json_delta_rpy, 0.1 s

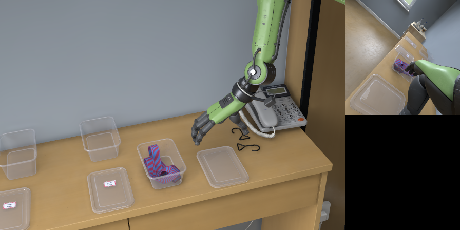R 449 -396 885, -2 -12 -99, 100 -4 -1, 96, tips 15 -25 115, 21 119 116, 4 120 117, -13 121 113. Camera 857 677 1717, -20 -81 -55, -96 27 -5

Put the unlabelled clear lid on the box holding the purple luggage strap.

{"arm": {"position": {"x": 0.3, "y": 0.1, "z": -9.6}}}
